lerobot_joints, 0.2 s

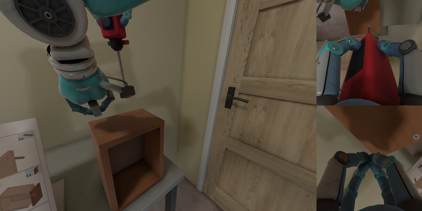R joints 109 11 -96 90 68 -67 -4, 461 101 286, 57 10 -81, -38 91 -16, 6, tips 0 -10 122, 5 0 123, 0 9 122, -7 0 122. L joints 105 32 -63 76 101 -101 -41, 480 41 486, 11 -7 -99, 33 94 -3, 35, tips 0 25 122, 24 0 123, 0 -24 122, -25 0 122. Torso joints 578. Base. Head -9 19. Camera 169 -14 394, 93 -14 -33, -15 -99 0
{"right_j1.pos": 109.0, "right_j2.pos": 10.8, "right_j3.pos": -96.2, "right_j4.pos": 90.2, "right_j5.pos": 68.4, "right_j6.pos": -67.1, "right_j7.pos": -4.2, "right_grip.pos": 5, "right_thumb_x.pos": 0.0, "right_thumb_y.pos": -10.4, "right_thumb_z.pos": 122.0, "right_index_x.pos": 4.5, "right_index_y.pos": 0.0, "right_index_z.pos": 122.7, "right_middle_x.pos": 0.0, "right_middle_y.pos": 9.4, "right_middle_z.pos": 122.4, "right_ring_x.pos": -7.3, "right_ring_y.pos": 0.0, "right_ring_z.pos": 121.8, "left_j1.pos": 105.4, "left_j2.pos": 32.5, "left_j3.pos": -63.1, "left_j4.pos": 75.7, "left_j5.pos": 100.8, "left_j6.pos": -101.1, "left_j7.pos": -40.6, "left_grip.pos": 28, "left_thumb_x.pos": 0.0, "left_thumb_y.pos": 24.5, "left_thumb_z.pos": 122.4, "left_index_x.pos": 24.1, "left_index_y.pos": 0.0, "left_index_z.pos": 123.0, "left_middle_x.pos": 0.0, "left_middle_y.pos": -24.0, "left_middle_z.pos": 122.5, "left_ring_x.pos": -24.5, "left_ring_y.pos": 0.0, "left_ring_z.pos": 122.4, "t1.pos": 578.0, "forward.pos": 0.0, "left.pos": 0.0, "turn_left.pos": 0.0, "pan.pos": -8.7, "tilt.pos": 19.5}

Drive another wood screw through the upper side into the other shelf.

{"right_j1.pos": 109.0, "right_j2.pos": 10.7, "right_j3.pos": -96.2, "right_j4.pos": 90.2, "right_j5.pos": 68.4, "right_j6.pos": -67.1, "right_j7.pos": -4.2, "right_grip.pos": 0, "right_thumb_x.pos": 0.0, "right_thumb_y.pos": -9.2, "right_thumb_z.pos": 121.5, "right_index_x.pos": 1.9, "right_index_y.pos": 0.0, "right_index_z.pos": 121.1, "right_middle_x.pos": 0.0, "right_middle_y.pos": 5.7, "right_middle_z.pos": 120.8, "right_ring_x.pos": -5.8, "right_ring_y.pos": 0.0, "right_ring_z.pos": 121.3, "left_j1.pos": 106.7, "left_j2.pos": 22.1, "left_j3.pos": -64.6, "left_j4.pos": 64.0, "left_j5.pos": 99.4, "left_j6.pos": -101.8, "left_j7.pos": -50.1, "left_grip.pos": 16, "left_thumb_x.pos": 0.0, "left_thumb_y.pos": -2.6, "left_thumb_z.pos": 106.5, "left_index_x.pos": -14.9, "left_index_y.pos": 2.0, "left_index_z.pos": 96.0, "left_middle_x.pos": -1.0, "left_middle_y.pos": 13.0, "left_middle_z.pos": 97.5, "left_ring_x.pos": 12.5, "left_ring_y.pos": 2.0, "left_ring_z.pos": 97.4, "t1.pos": 578.0, "forward.pos": 0.0, "left.pos": 0.0, "turn_left.pos": 0.0, "pan.pos": -8.7, "tilt.pos": 19.5}
